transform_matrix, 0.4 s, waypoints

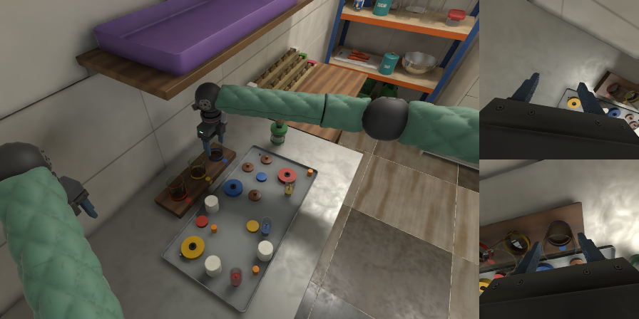R 1045 -284 82, 0 -1 -100, 0 -100 1, 70. L 1060 198 205, 1 0 -100, 18 -98 0, 75. Base. Camera 599 232 725, 37 -57 -73, -84 -54 -1
right matrix: 1.000 0.001 0.002 1.045 0.001 -1.000 -0.005 -0.284 0.002 0.005 -1.000 0.082; gripper: 0.070
left matrix: 0.984 0.180 0.006 1.060 0.180 -0.984 0.000 0.198 0.006 0.001 -1.000 0.205; gripper: 0.075
base: 0.000 0.000 0.000

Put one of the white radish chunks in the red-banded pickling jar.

right matrix: 1.000 0.001 0.001 1.044 0.001 -1.000 -0.006 -0.284 0.001 0.006 -1.000 0.095
left matrix: 0.985 0.173 0.000 1.061 0.173 -0.985 0.005 0.199 0.000 -0.005 -1.000 0.204; gripper: 0.076
